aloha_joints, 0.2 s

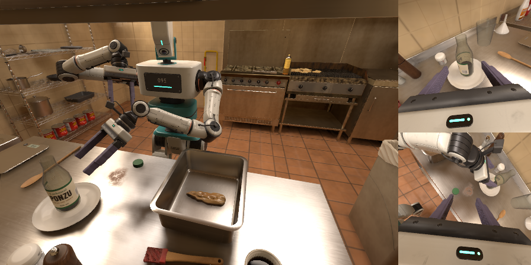R joints 104 40 -62 134 -89 96 -134, 378 -82 252, 51 25 -82, 69 -68 22, 70. L joints 59 12 -54 94 -152 64 31, 640 -70 150, 73 -47 -50, -54 -84 0, 104. Torso joints 372. Camera 1012 435 536, -84 -24 -49, -27 96 -1
[1.038, 0.208, -0.944, 1.641, -2.653, 1.125, 0.547, 0.81, 1.814, 0.704, -1.090, 2.344, -1.559, 1.675, -2.344, 0.55, 0.372]

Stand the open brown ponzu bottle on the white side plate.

[1.042, 0.220, -0.937, 1.673, -2.640, 1.153, 0.551, 0.81, 1.815, 0.703, -1.091, 2.343, -1.560, 1.677, -2.342, 0.55, 0.372]
